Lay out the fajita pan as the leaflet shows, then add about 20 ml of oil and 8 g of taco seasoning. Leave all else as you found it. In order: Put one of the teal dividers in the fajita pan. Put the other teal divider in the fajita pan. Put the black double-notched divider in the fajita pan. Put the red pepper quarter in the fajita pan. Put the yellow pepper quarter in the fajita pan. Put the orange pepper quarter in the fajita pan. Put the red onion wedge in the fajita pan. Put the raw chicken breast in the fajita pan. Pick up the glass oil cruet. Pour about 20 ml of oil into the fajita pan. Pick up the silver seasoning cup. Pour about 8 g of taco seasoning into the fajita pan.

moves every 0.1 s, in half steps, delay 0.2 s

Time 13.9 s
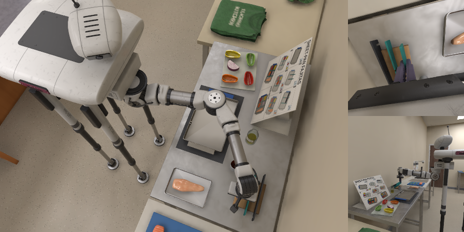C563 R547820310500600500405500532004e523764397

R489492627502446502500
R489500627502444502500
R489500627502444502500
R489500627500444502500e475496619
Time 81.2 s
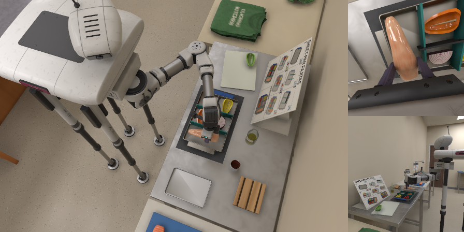C563 R518825383500600499536501593056e506774473

hold
R500500500
hold
R500502500
R500518500
R500536498500498500500
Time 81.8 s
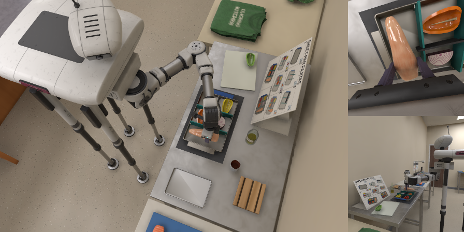C563 R519826384500600499537501593056e506775473

R500546498
R500544500
R500536500
R500526500500500500510e498520500
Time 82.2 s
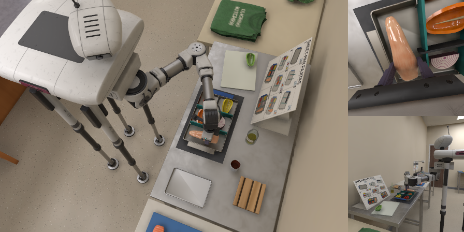C563 R519832383500600499536501593056e506778473

R500514500500500500507
hold
hold
hold
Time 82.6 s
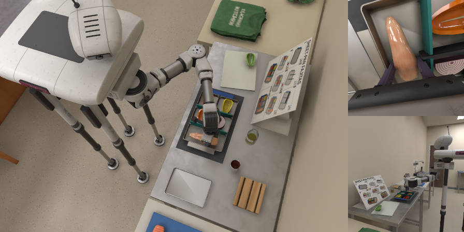C563 R519838383500600499536501593056e505782473

hold
hold
hold
R500472500
R500446502500498500500
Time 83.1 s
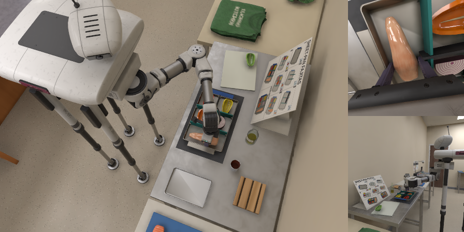C563 R519838383500600499536501593063e505782473

R504432506502492502500
R511436514502484508504
R519452523505466516500
R523472531505450522508
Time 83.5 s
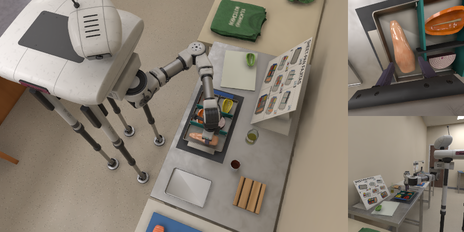C563 R519828384499600500533500595063e506777474

R523486531503440526500
R523492531499436528512
R525494529497434528500
R527496527493432528504
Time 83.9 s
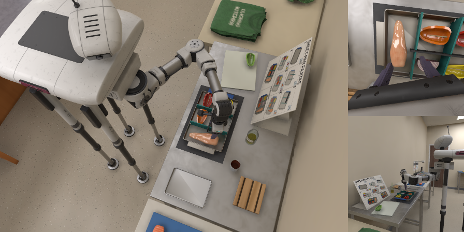C563 R524822390483599499497501600075e504774475

R531498523491434526500
R535498519487434525503
R537496514485434523500
R540494510481434521500
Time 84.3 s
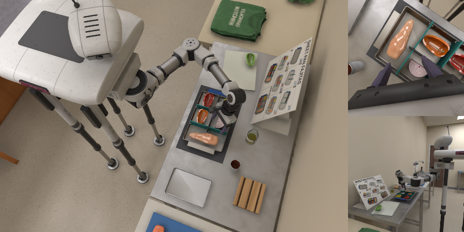C563 R530821395468593482452500588082e499777481

R546494504479434519500
R550494498477434517500
R552494492475434513500
R554492490472434509500
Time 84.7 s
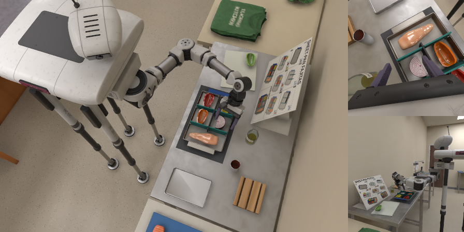C563 R538820397470584455417500555082e493784486

R555492486472434507500
R555492484472434503500
R555492482472434499500e454552512
R557494481472434497500e454550510
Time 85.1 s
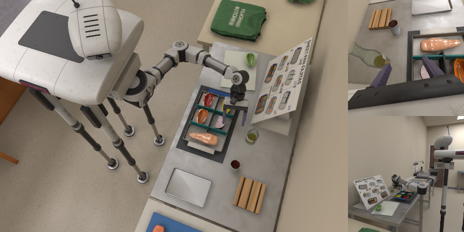C563 R549819395492571430401500511082e485792490

R557496483472438495500
R553502486476446493500
R546514488484460493500
R536522490490474492500
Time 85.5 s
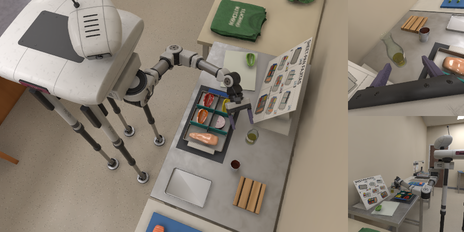C563 R561818391527556422406499467082e476801492

R520518493496488496500
R508508498
hold
hold
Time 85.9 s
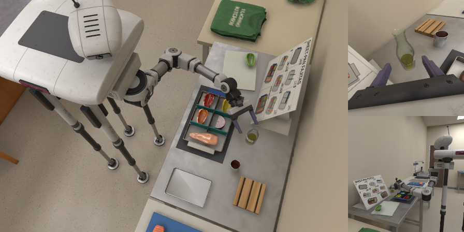C563 R567821389541550424412500452082e474806492

hold
R509514480500498498500
R518526461
R524534449
R526532453
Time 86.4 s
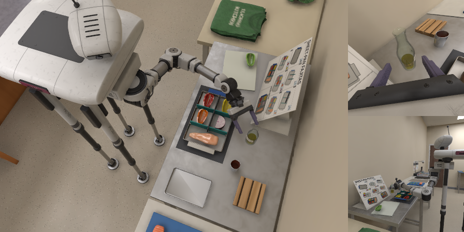C563 R568822388542550424412500452082e475806491

R524528457
R521524465500500500460
R513514477500500500460
R506506492500498500460
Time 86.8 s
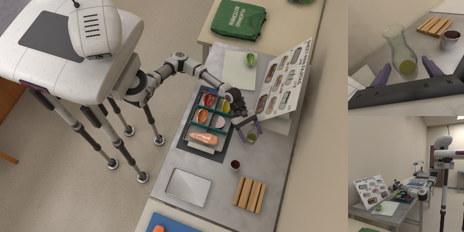C563 R573828379542550424412500452082e483808485

hold
R498500502500500500460
R500500502500500500460
R500496500500500500490
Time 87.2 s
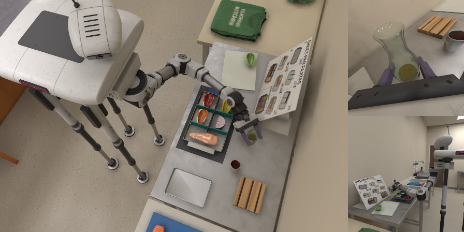C563 R575830375542550424413500451053e485809483

R496470500500500502490
R486438499498502506490
R454422500493502522500
R418426502488502541500
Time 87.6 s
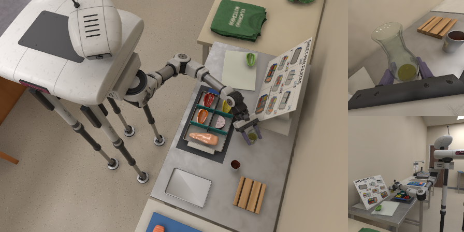C563 R574829376542550424413500451053e485808484

R386448503489502559500
R366472502493504568500
R356490502499506572500
R356498504505506572500
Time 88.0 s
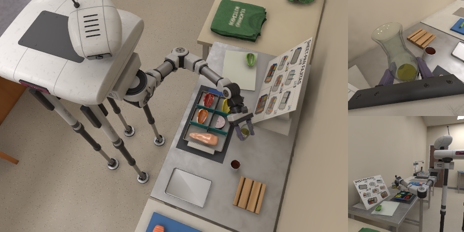C563 R560815376528554421416475453053e483800489

R354502506513504571500
R354502508521504571500
R354502510529504569500
R356502512535504565500
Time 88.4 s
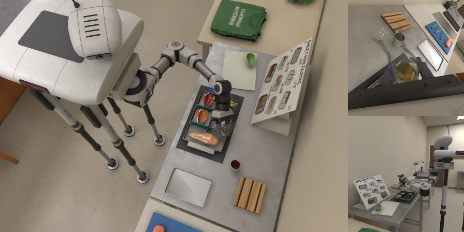C563 R531813377497563422437439453053e479793494

R360506512538504556500
R370512512538504546500e514450499
R400522508527504531500
R434528505515500517500
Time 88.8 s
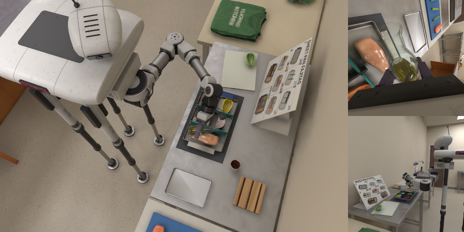C563 R502814379466571438466429438053e479781495

R466520503511490514500
R488508503515480515500
R498500500515478515500
R500500498511482514500
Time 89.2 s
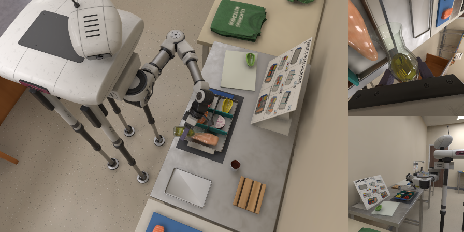C563 R487819380455572447478434428053e480777496

R500498500506488510500
R500498502504492506500
hold
R500500500502498502500
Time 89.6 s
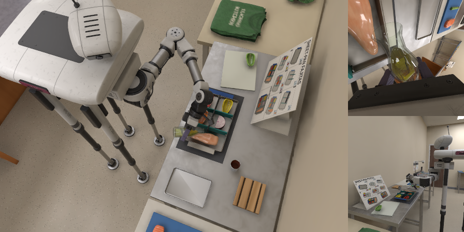C563 R486819380455572448494439421053e480773496

hold
hold
hold
hold
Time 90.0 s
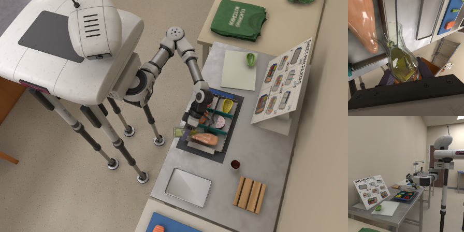C563 R486819380455572448497440420053e480772495

hold
hold
hold
hold
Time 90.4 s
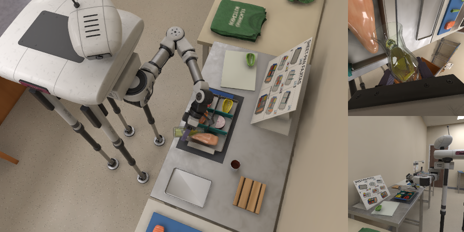C563 R486819380455572448497440420053e480772495

R502496502504494504500
R506494504506488510500
R510496504508488510500
R514498501506490508500
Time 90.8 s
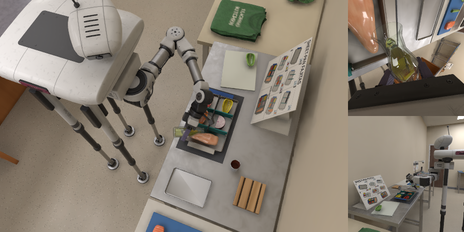C563 R486819380455572448498441419053e480772495

R520498503
R524498509
R531500517
R535500526
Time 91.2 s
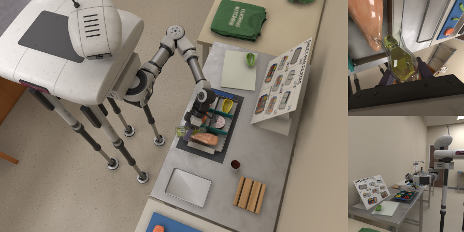C563 R489818381454572448507445417053e481769495

R540498538
R542498548498502498500
R543500560498504498500
R539500568498504498500
